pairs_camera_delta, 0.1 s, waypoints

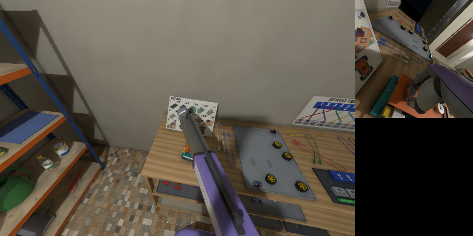R 144 139 1018, 0 75 66, 87 33 -38, 19, tips 15 30 122, 24 63 123, 6 64 123, -8 29 64, -17 31 56. Base. Camera 1680, 0 -76 -65

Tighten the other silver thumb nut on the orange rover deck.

position x=+0 y=+0 z=+0 rotation rx=-0.3 ry=-30.9 rz=-26.5 grip=+3 thumb thumb_x=+0 thumb_y=-2 thumb_z=+0 index index_x=+0 index_y=+1 index_z=+0 middle middle_x=+1 middle_y=+2 middle_z=+0 ring ring_x=-1 ring_y=+0 ring_z=+0 little little_x=-1 little_y=+0 little_z=+0 | base forward=-1 left=+1 turn_left=+0.0
